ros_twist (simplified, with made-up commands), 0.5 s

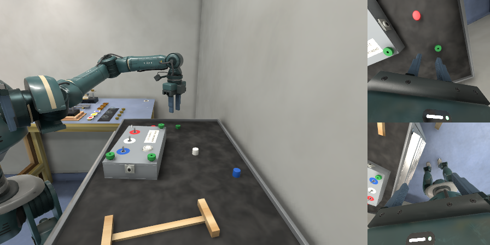R 284 51 1300, 0 0 -100, 0 -100 0, 110. L 169 664 1196, 0 2 -100, -17 99 2, 36. Base. Camera 778 105 1457, -65 66 -37, 70 71 3

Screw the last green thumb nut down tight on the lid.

right_twist: {linear: {x: 0.000, y: 0.000, z: 0.000}, angular: {x: 0.00, y: 0.00, z: 0.00}}
right_gripper: {position: 0.110}
left_twist: {linear: {x: -0.019, y: 0.055, z: -0.066}, angular: {x: -0.01, y: -0.01, z: 0.62}}
left_gripper: {position: 0.036}
cmd_vel: {linear: {x: 0.000, y: 0.000}, angular: {z: 0.000}}
